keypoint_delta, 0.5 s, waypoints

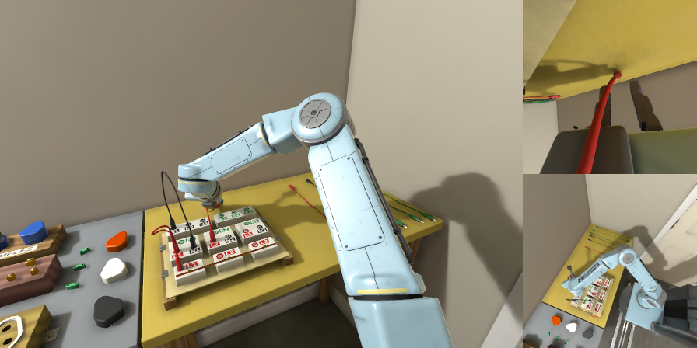R -151 387 665, 10 74 67, -99 0 15, 27. Camera 426, -2 41 91, 100 4 0

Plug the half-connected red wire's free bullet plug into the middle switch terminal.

R499512511490506495500505492
